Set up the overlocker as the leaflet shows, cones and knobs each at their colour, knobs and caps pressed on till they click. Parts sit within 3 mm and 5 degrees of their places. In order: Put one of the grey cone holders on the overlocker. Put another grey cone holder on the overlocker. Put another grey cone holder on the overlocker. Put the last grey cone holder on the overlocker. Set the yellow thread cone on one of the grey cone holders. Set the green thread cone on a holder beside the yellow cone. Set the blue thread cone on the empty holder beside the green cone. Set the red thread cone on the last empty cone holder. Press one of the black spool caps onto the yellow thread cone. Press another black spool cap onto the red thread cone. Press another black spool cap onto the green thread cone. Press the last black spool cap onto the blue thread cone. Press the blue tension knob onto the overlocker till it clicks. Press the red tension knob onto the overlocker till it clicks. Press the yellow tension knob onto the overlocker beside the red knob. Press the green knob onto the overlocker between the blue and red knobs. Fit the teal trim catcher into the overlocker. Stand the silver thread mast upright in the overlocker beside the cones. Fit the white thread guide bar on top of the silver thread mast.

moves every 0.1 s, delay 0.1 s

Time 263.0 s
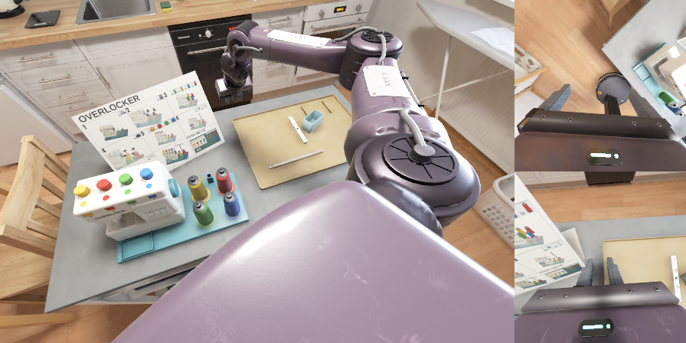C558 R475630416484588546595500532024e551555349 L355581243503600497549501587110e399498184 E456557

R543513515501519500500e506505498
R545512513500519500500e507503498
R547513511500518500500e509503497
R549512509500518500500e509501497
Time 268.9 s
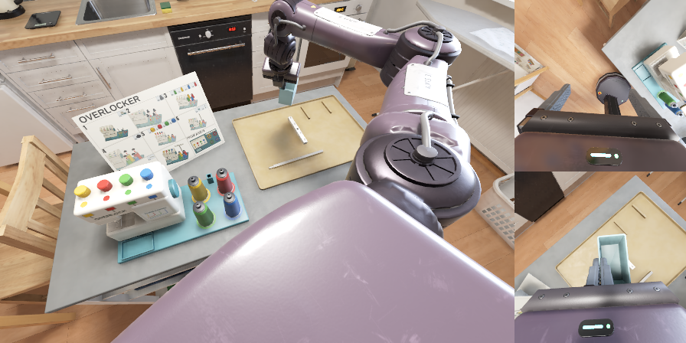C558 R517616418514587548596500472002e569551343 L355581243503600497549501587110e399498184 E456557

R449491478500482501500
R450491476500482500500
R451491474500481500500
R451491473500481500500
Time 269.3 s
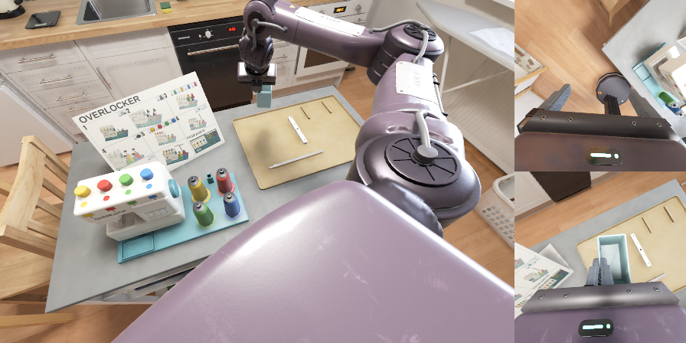C558 R494612408500587550600500500002e563551346 L355581243503600497549501587110e399498184 E456557

R452491471500481500500e482497508
R454491469500481500500e481491507
R456490467500481501500e483488506
R458490465500481501500e482488506
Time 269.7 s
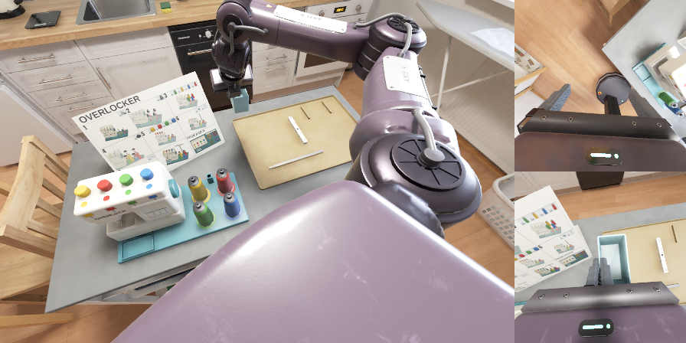C558 R473609396486587548596500529002e556549348 L355581243503600497549501587110e399498184 E456557

R459491464500481500500e479490505
R461491462500481500500e480491504
R462491460500481500500e480490503
R464490459500481500500
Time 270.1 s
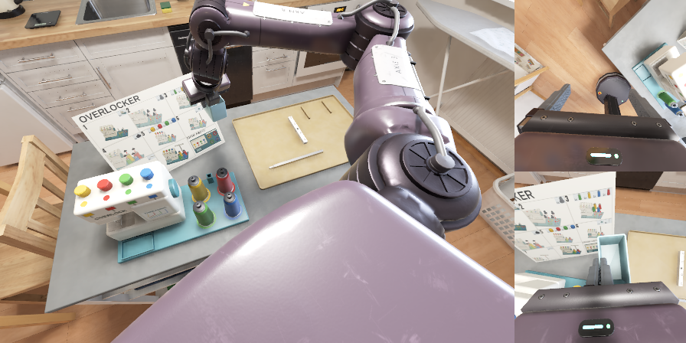C558 R455605380472586542583500556002e549544350 L355581243503600497549501587110e399498184 E456557

R467491457500481500500
R468490455500481501500
R471491453500481501500e479492501
R473491452500482500500e478487500
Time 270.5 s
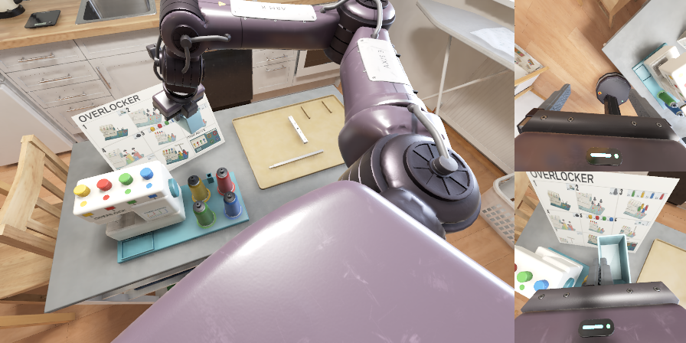C558 R439600361461586532563500577002e540541352 L355580243503600497549501587110e399497185 E456557

R475491450500482500500e476488499
R478492449500482500500e475493498
R480492448499482500500e477495498
R482492448499482500500
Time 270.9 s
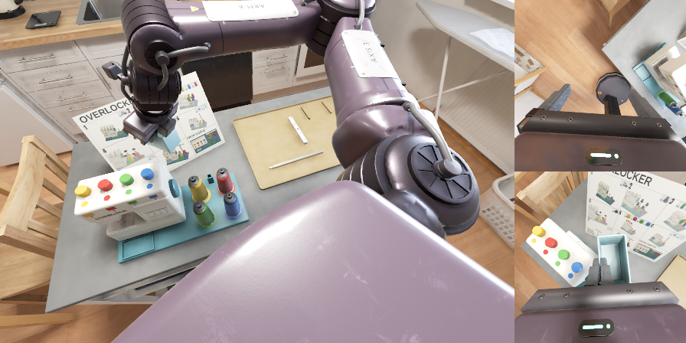C557 R428598339454586520539499592002e530537351 L355581243503600497549501587110e399498185 E456557

R483491448500483500500
R484492447500483500500
R484491447500482500500
R484491447500482500500
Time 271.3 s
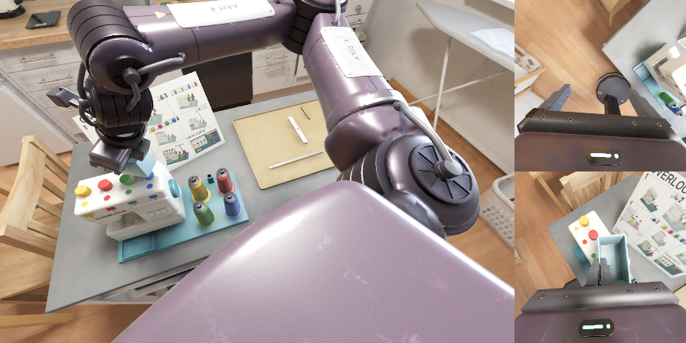C557 R420594315451587507513500599002e518535349 L355581243503600497549501587110e399498185 E456557

R484491447500483501500
R485493447500483501500e470493487
R486498448500483500500
R486506451499483500500
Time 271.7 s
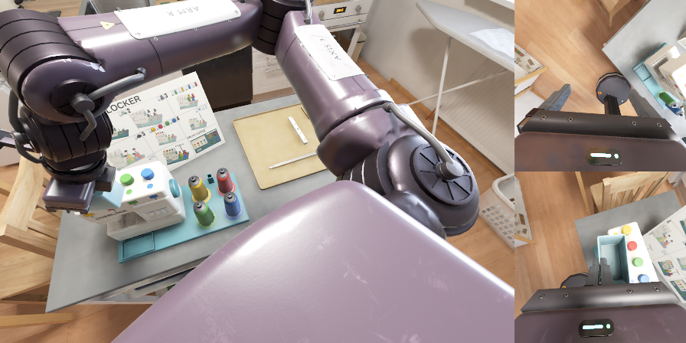C557 R412591292450586494486499599002e504532344 L355581243503600497549501587110e399498185 E456557

R488523462499487500500e474518489
R492540475500491500500e480528493
R495549488500495501500
R499551497500498501500
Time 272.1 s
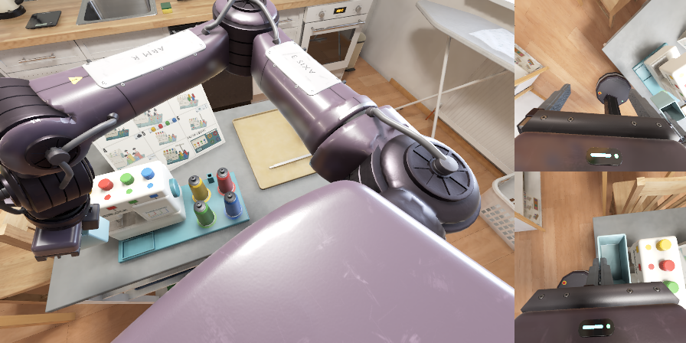C557 R407604277453587485469500595002e493538339 L356581243503600497549501587110e400498185 E456557

R501553502
R501553504
R501553504
R500552504
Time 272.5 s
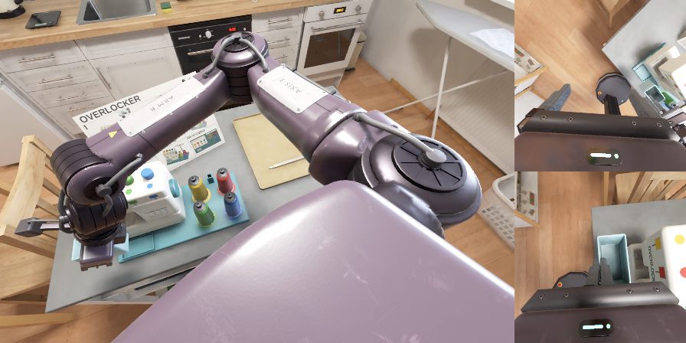C557 R406628277453587484468500595002e491551339 L356581243503600497549501587110e399498185 E456557

R500550505
R500545507
R499533511
R497522515
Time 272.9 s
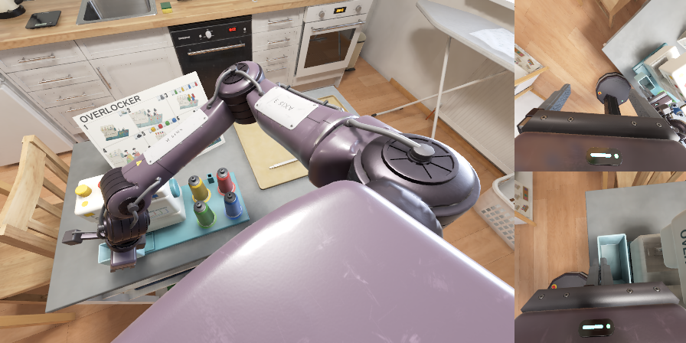C557 R405649280453587484468499595002e492563338 L356581243503600497549501587110e399498185 E456557

R496514516
R497509515
R498504509
R501500503
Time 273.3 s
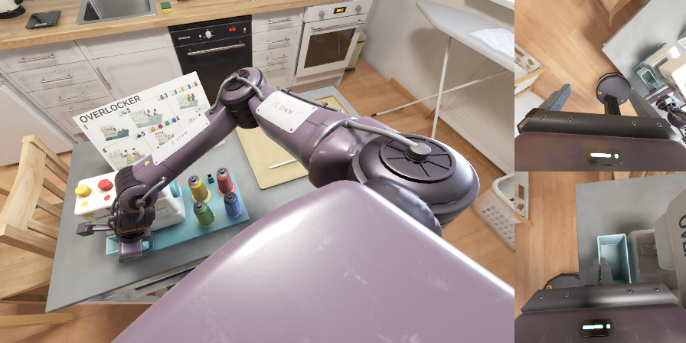C557 R403655286453587484468500595002e493566338 L356581243503600497549501587110e399498185 E456557

hold
hold
R501499500
hold
R502502500501500502500
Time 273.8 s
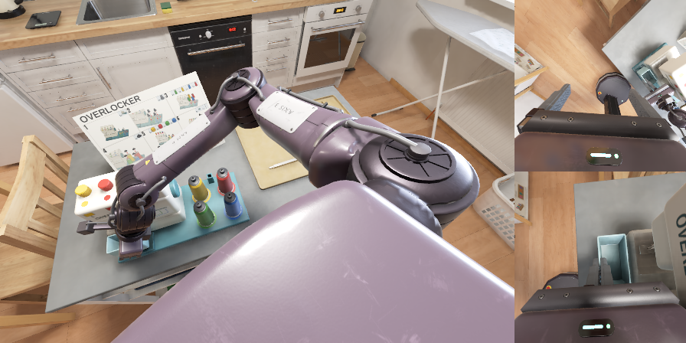C557 R403655286453587484468499595002e493566338 L356581243503600497549501587110e399498185 E456557

R503506501503500505500
R503508501505500506500
R502506500505500506500
R502505499503500504500
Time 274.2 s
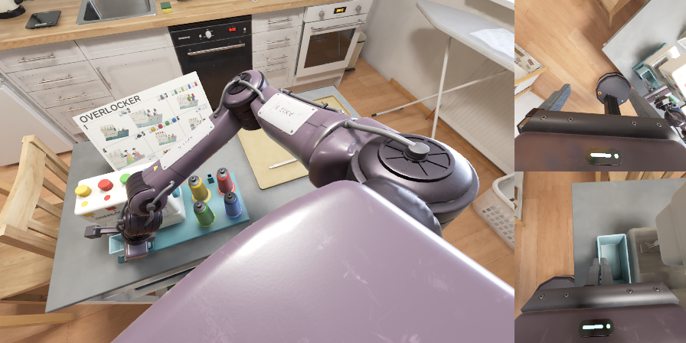C557 R403658287447584489468492594002e494567338 L356581243503600497549501587110e399498185 E456557

R502504500501500502500
R502503500
R503501499
R504500498
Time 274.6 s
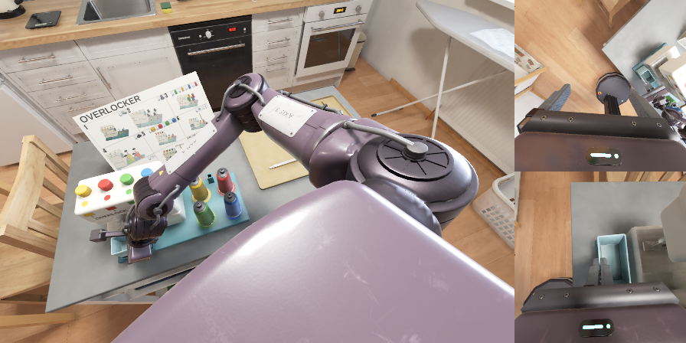C557 R404660287445583490468490594002e495569338 L355581243503600497549501587110e399498185 E456557

R505499498
R503500499499500499500
R501500500497500496500
R500500501495500494500
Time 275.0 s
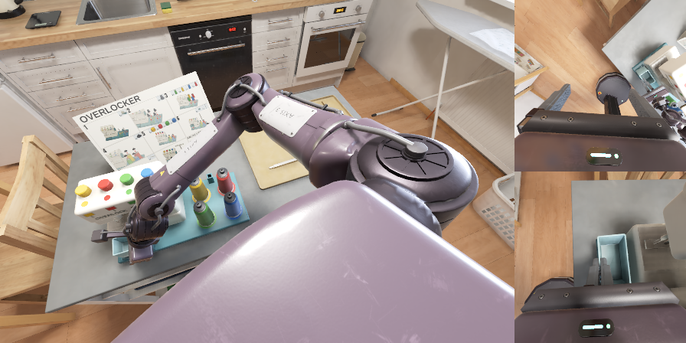C557 R404661286446584490468491594002e495569338 L356581243503600497549501587110e399498185 E456557

R500499501495500494500
R500500501496500496500
R500500500
R501500500
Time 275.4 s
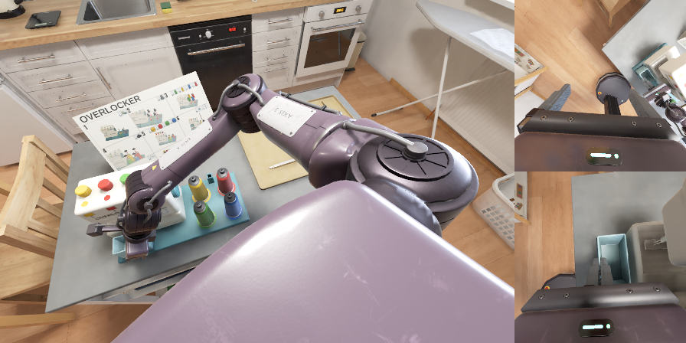C557 R404661287452586484468500595002e494569337 L356581243503600497549501587110e399498185 E456557

R501500500
hold
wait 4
R502499501
R503499501
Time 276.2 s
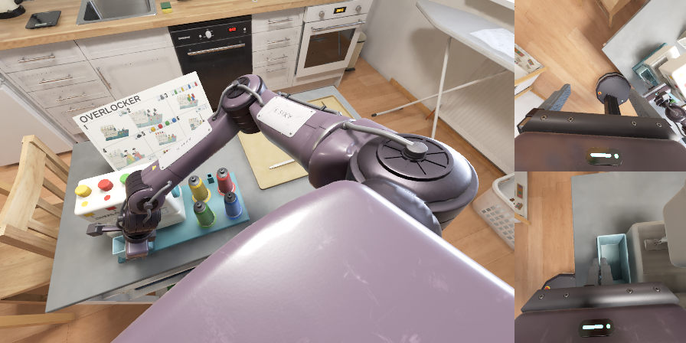C557 R403661287452586484468500595002e493569337 L356581243503600497549501587110e399498185 E456557

hold
hold
R502502501
R502504501500500500518
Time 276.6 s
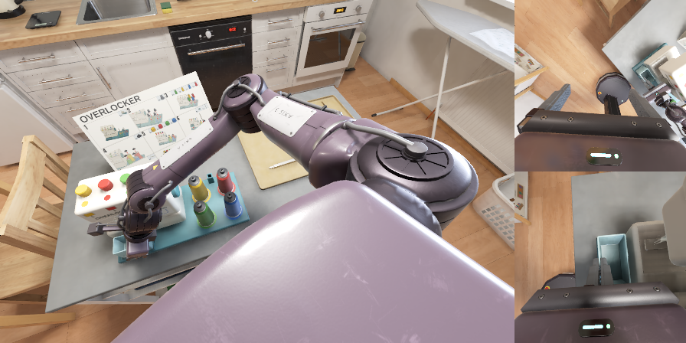C557 R404661287452586484468500595002e494569337 L356581243503600497549501587110e399498185 E456557

R502503501
hold
hold
hold
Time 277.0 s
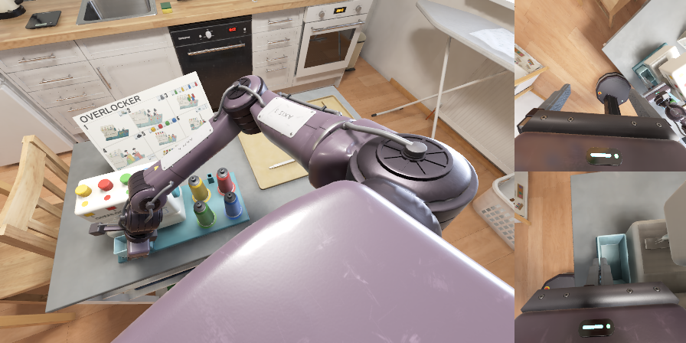C557 R404662287452586484468500595002e494569337 L356581243503600497549501587110e399498185 E456557

hold
hold
R502499499
hold
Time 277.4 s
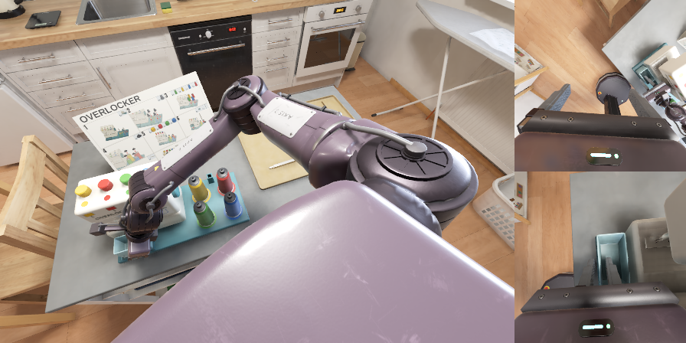C557 R404662287452586484468500595020e494569337 L356581243503600497549501587110e399498185 E456557

hold
hold
R501489500
R501477499
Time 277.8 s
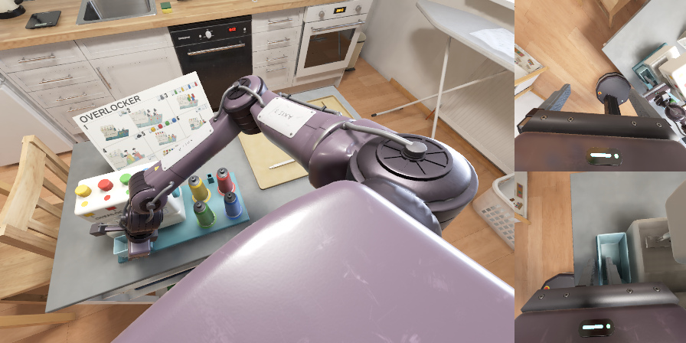C557 R404662287452586484468500595020e494569337 L356581243503600497549501587110e399498185 E456557

R502467499e499481505
R502461498
R501454499
R501449500
